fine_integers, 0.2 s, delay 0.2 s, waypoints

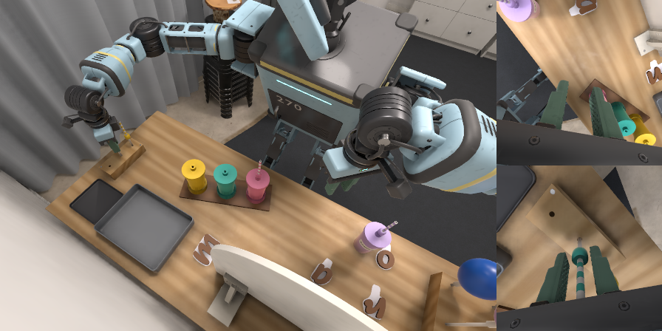R 513 -498 102, 0 -1 -100, -50 -87 0, 27. L 389 196 342, 0 1 -100, 74 -67 -1, 28. Base. Camera 720 159 814, -47 -27 -84, -55 84 4
51273,-49804,10235,30288,-8142,6,2719,38909,19612,34227,-28623,-12625,-41,2761,0,0,0

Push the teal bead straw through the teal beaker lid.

51295,-49830,10322,30376,-8175,184,1619,38889,19639,34215,-28717,-12587,123,2761,52,50,8
